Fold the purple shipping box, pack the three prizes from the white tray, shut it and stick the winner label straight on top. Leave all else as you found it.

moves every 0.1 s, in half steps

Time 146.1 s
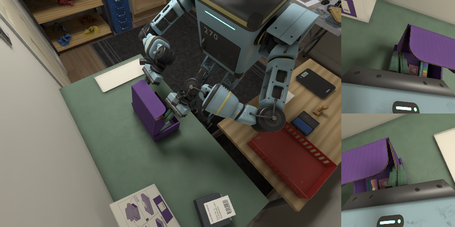C561 R469674381441573464450502586002e474657469 L500673336445573459440499580003e597635321

R519526517483504527500 L523522513483496527500e538534504
R517526516483502527500 L524522511483498527500
R515528516483502527500e509516528 L522524510483498527500
R512528517483504527500 L520524509483498527500
R513530515483504527500 L518526508483498527500
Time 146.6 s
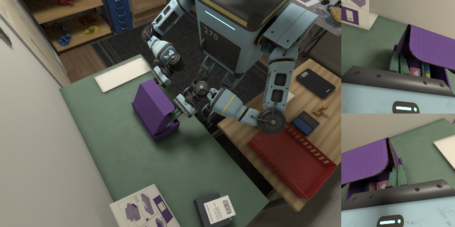C561 R474679385426548453449504586002e476662476 L505679339429548448440497580003e607645324

R511532514482504529500 L519528506482498529500
R509534513482504529500 L517530506482498529500
R506534511482504529500 L515530505483498527500e520534523
R503534512482504529500 L514530504483498527500e514532522
R504532511486504526500 L511530505484498526500
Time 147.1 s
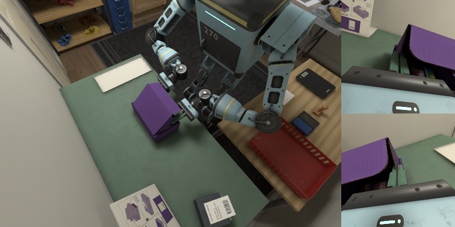C561 R478687387417518447447506585002e482668481 L509687341420518442441496580003e613655330

R500524509492504518500 L508520502491500516500
L504506500
L503502497502498501500
hold
R494504504500504500520
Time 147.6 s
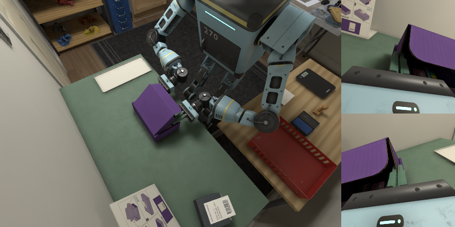C561 R479689388416512447447505585003e483669481 L509689342420512442441496581003e614658332

hold
hold
hold
R504500502e498498495
R523496517e501502503
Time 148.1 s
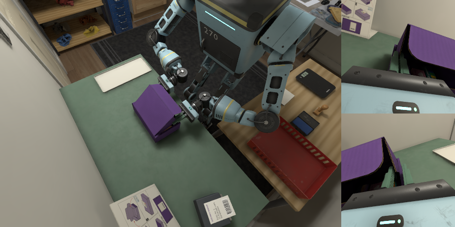C561 R479689389415512448449505586022e483669481 L510689341420512441440495580002e614658332

R535490534503498497500e502504519
R513490552510490487500e477486555
R479492565521480474500e444454589
R454494571527472466500e424422613
R446492565528468462540e425398617
